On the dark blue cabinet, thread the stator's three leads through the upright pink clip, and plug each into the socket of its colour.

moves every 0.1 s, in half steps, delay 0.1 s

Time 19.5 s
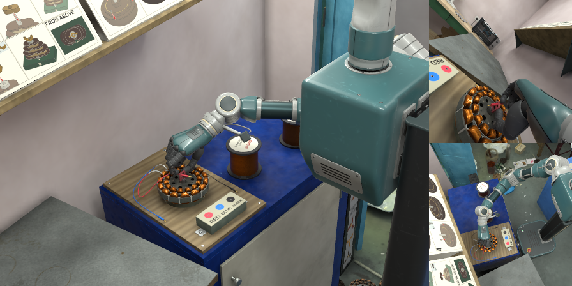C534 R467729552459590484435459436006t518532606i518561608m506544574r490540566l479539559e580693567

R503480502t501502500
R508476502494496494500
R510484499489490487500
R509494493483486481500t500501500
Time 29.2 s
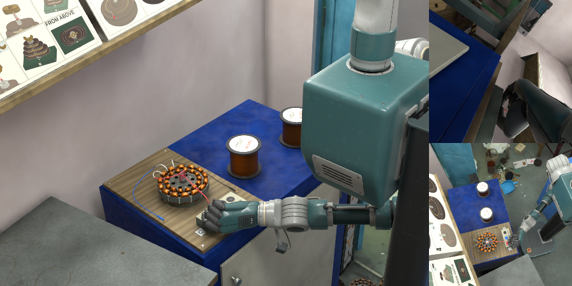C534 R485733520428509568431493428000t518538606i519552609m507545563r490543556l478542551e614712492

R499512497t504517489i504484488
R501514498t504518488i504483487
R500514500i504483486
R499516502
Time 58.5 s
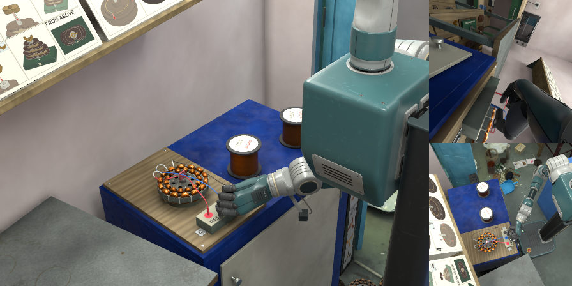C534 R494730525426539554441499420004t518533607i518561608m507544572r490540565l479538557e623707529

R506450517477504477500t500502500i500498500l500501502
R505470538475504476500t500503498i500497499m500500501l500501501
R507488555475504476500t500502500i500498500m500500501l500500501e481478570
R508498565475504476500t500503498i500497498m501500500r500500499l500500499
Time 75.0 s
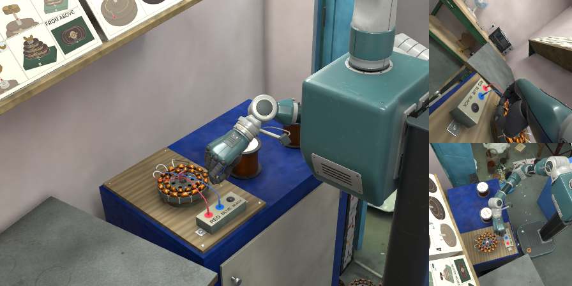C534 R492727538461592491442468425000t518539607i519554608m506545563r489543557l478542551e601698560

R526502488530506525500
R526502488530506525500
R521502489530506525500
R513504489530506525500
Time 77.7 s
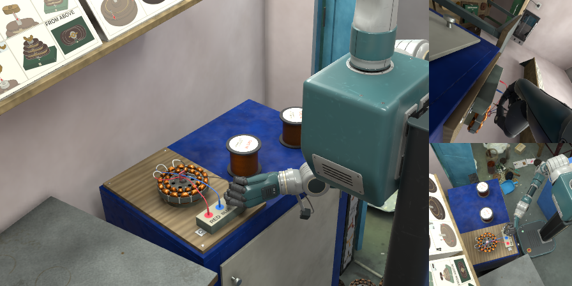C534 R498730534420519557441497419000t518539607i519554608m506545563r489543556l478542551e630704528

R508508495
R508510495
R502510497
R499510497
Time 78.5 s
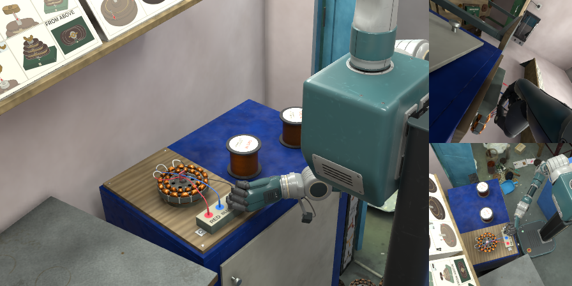C534 R499732534420519557441497419000t518539607i519554608m506545563r489543556l478542551e630704528

hold
R499502497501500498500t501508495i502492495r500500499
R498502499502500492500t501509495i502491495
R497504501501500487500t501510494i502490494
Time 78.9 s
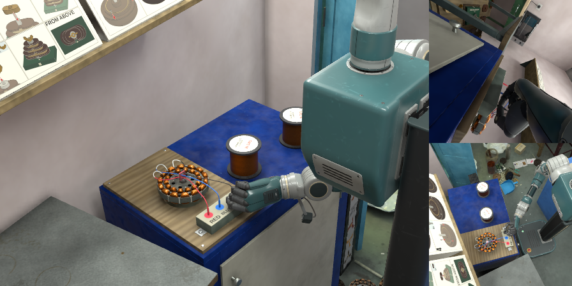C534 R499733534421520557441498419000t518539607i519554608m506545563r490543556l478542551e630704528

R496506502500500488500t501512492i501488492
R496508502t502514491i502487491
R497508501t503516490i502485490
R499510497t504517488i503483488
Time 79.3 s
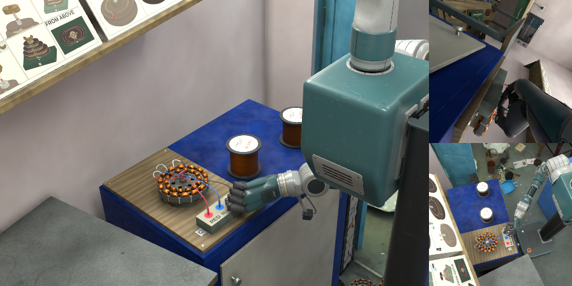C534 R499733534422525557441502419000t516539606i519554608m506545563r490543556l478542551e629704527

R499510497t504519487i504482487
R501512498
R502514501
R502514501
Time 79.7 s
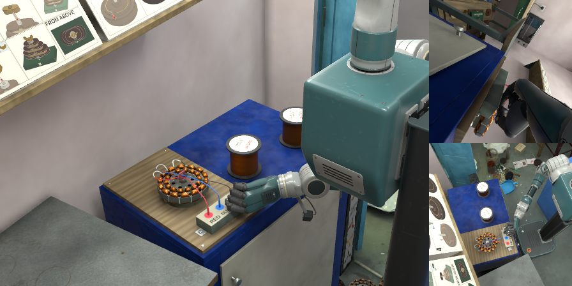C534 R499734534422524557441502419000t516540606i519554609m506545563r490543556l478542551e629705527

hold
R500512500
hold
hold
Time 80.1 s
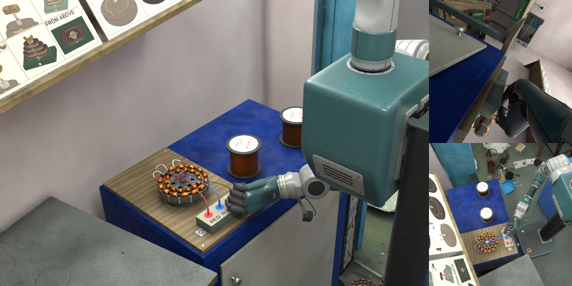C534 R499734534422524557441502419000t515540606i519554609m506545563r490543556l478542551e629704527

R500504500
R500496500
R500488500501500498500
R500482500t506518488
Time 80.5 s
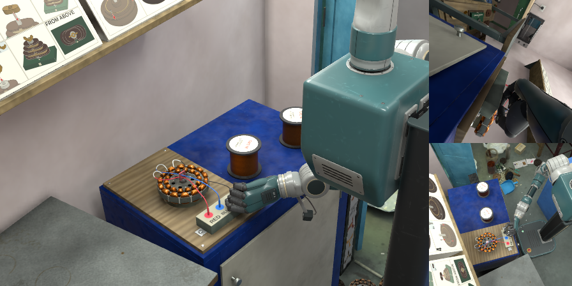C534 R499734534422525557441502419000t516540606i519554609m506545563r490543556l478542551e629705527

R500478500
R501482498t505516489i503484488
R499488497t505512493i503488492m500500499r500501499l500500499
Rt504508495i501491494
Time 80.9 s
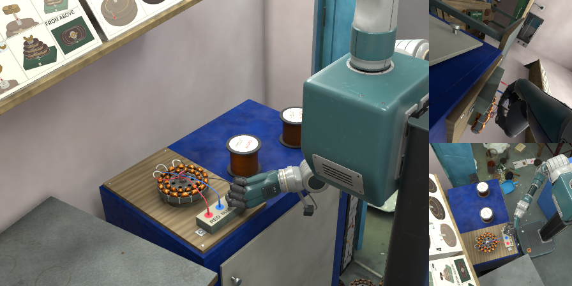C534 R499730534422525557441502419000t516540606i519554609m506545563r490543556l478542551e630704526

hold
hold
Rm500500501
R498506499
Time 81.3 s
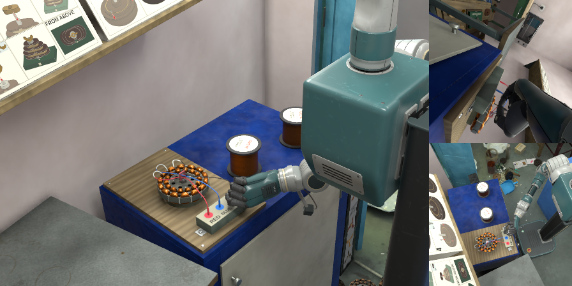C534 R499730534422525558441502419000t518539607i519554608m506545562r490544555l478542550e630704526

R498512496
R498514496
R499510497
R499508497
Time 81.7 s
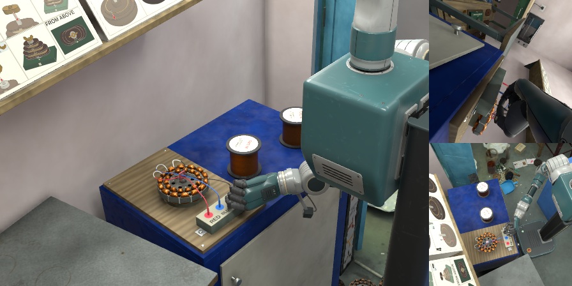C534 R499732534422525558441502419000t518539607i519554608m506545563r490544555l478542550e630704526

R499508497
hold
Rt502510494i502491494
Rt502512493i502489493
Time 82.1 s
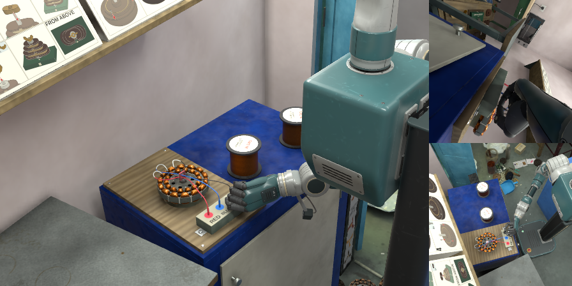C534 R499733534422525558441502419000t518539607i519554608m506545563r490544555l478542550e629705526

Rt503513492i503487492
Rt503516490i503485489l501500501
R500504500t503518488i503483487
R500504500499500502500t503516489i503485489
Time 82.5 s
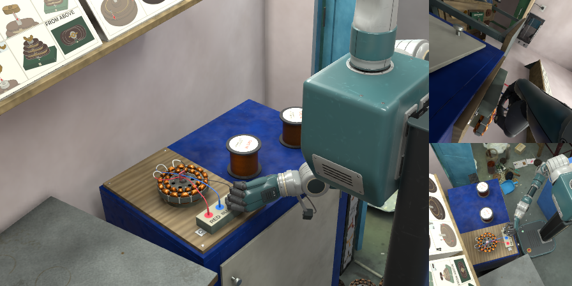C534 R499733534422525558441502419000t518539607i519554608m506545563r490544555l478542551e629705526

R497506501t503518487i504483487
R497508501t503519487i504482487
R498510499
R498512496
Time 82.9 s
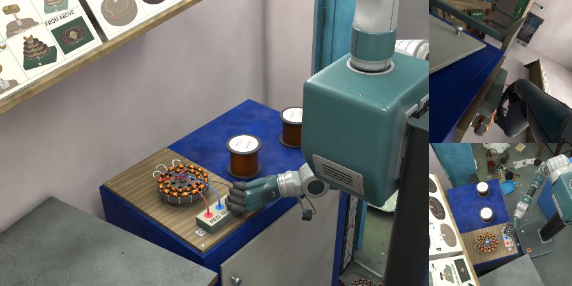C534 R499734534422524557441501419000t518540607i519554608m506545563r490544555l478542551e629704527

R499512497t504519487
R501514498
R502516501
R502516501
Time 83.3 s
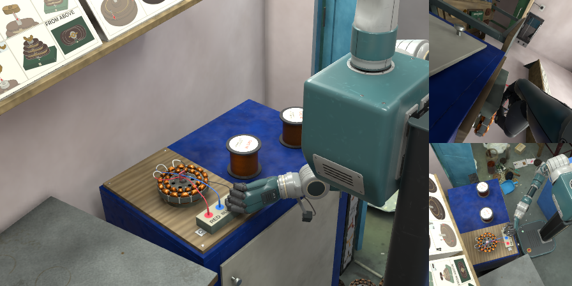C534 R499735534422524557441501419000t517540607i519554609m506545563r490544555l478542551e629705527

R500510500
R498510499
hold
hold
R498506499t504518488i504483487
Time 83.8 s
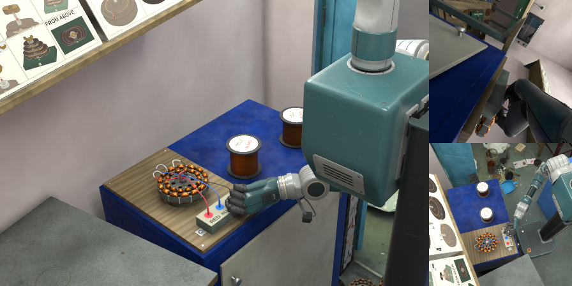C534 R499735534422524557441501419000t517540607i519554609m506545563r490544555l478542551e629705527

R498502499499500497500t503513492i503487491
R498500499498500496500t501505497i501495497
R500500500497500493500t500499500i500501500
R500498500495500492500
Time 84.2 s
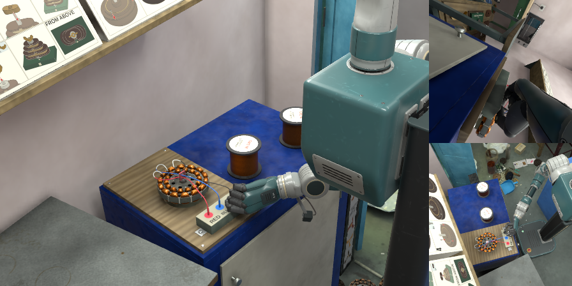C534 R499735534422527557441501419000t517540607i519554609m506545563r490544555l478542551e629705527

R498498499495500492500t500498500i500502500
R498498499495500492500t500497500i500503500
R498496499495500492500t500494500i499507500m500499502r500499501l500499501e497502493
R498496499494500494500i499507499m500499506r500496503
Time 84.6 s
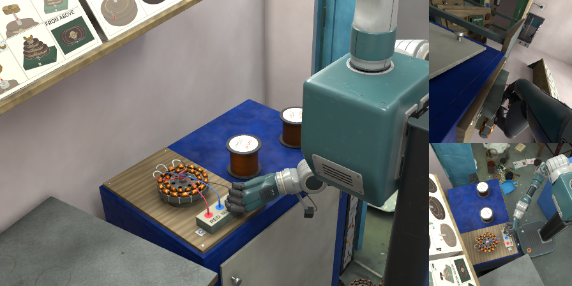C534 R499735534424533556441502419000t517537607i519557609m506545563r490544555l478542551e629705528

R499496497494500494500t500497500i499504499m500498507r500497506l501498505
R507494492496500495500i500500499m500499507r500499504l501499503
R513488487496502495500i500499500m500500505r500500503l501499506
R514478485492504490500r500500502
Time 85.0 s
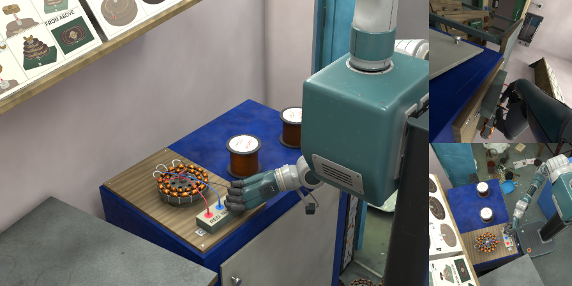C534 R500734533426538555441501419004t517533606i518562608m506543571r490541561l479540555e629705526

R509464489488504486500m500500502r500500502l500499504
R501452494482506480500m500500502r500500502
R491444499478508475500r500500502
R480438502476508474500r500500502
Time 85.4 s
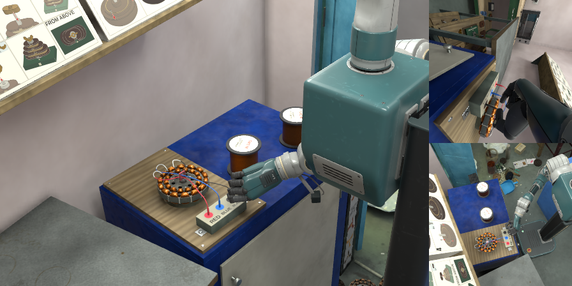C534 R501726531433553553438500421004t517533607i518562608m506543574r490540564l478539559e628706521

R475436504476506474500r500500502
R472434504476506474500e388532520
R469434505474508473500
R468434502474508473500e368510545
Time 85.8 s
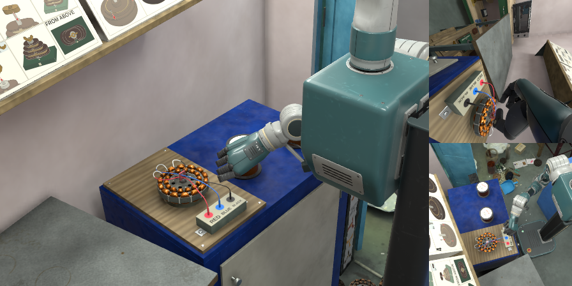C534 R497713533448573545434499425004t517533607i518561608m506543574r490540566l478539560e609713522

R471440501478506475500e382492569
R484462500487504483500e429488553
R496486500
hold
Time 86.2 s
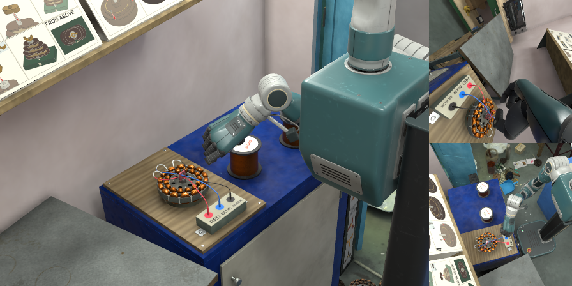C534 R492703534462585537430500428004t517533607i518562608m506543574r490540566l478539560e586714533

hold
hold
hold
R477510512503490495500t500494500i499505500
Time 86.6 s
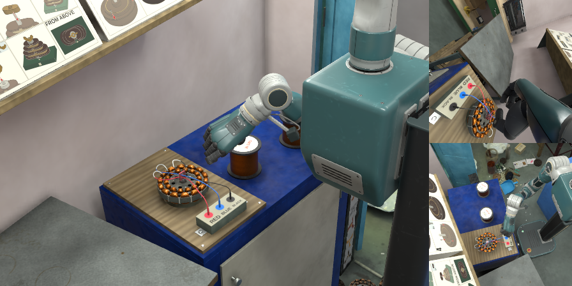C534 R492703533462585537430500428004t517533607i518562608m506543574r490540566l478539560e586713533

R455520524506482490500t499488500i498511500
R445526534505478487500t499490499i498512500
R444524532505478487500t499492500
R445524530507478488500e456468555
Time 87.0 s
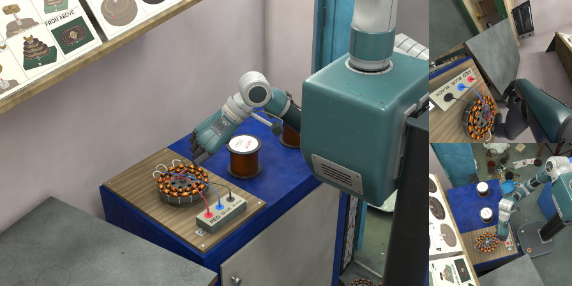C534 R483708540464586535440508420020t517523606i516573608m506543574r490540566l478539560e579710540

R448524529506478490500e459464557
R451524531506480490500
R453526528506482490500
R460528520504486493500
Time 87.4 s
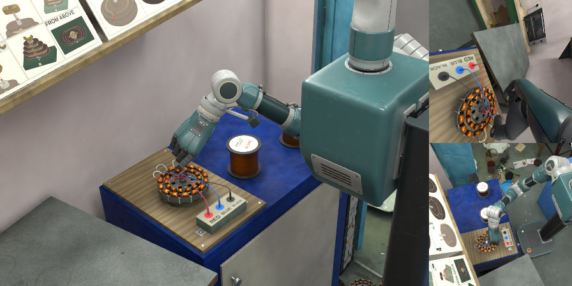C534 R472714547466588534454516412024t516520606i516575608m506543574r490540566l478539560e569703550

R469528517503492495500e480480518
R477528514502494497500e489478526
R479528515503494499500e490482520
R477528514501496498500
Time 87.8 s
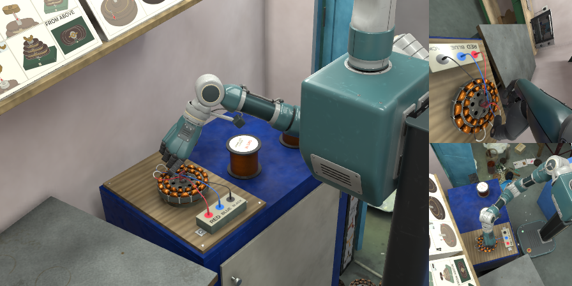C534 R466720551468589533461519410024t516520606i516575608m506543574r490540566l478539560e563699555

R479526511501496498500
R487516506
hold
hold
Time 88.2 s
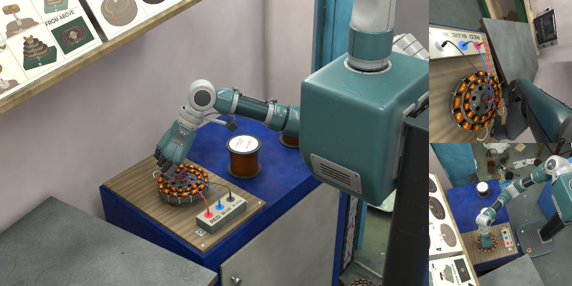C534 R462725554468589533463520409024t516520606i516575608m506543574r490540566l478539560e561697555

hold
hold
hold
R511500493501514498500
R525498489501528498500
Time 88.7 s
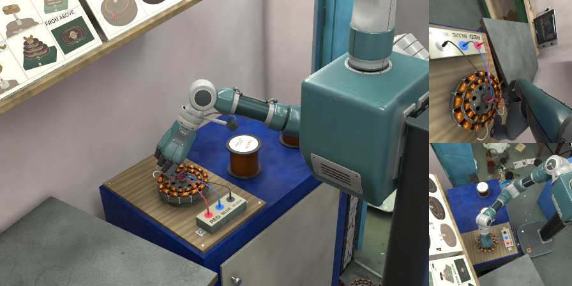C534 R463725554468589533463520409024t516520606i516575608m506543574r490540566l478539560e561697555

R532498486503532499500
R530500488503532499500
R526508492501526498500
R521514496501518498500
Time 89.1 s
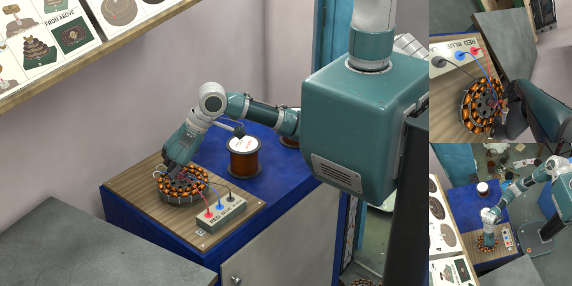C534 R469725552476588540445522420024t516520606i516575608m506543574r490540566l478539560e566701553

R513516498501510498500
R505516499500504500500
R501516498500502500500
R501514498
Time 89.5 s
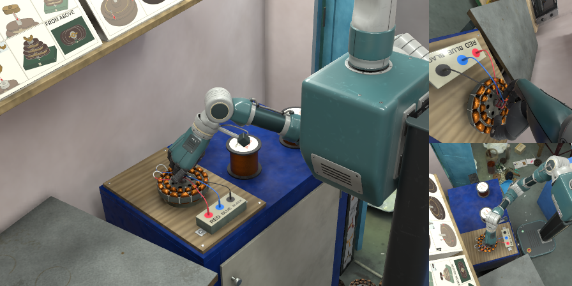C534 R472728552481588543438522425024t516520606i516575608m506543574r490540566l478539560e570703551

R500508496
hold
R499500497
hold
hold
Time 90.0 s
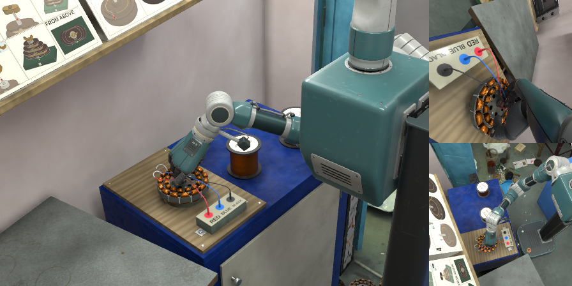C534 R472730552481588543437523425024t516520606i516575608m506543574r490540566l478539560e570704551

R503500499
R504502500
R505500503
R503498502
R503496502
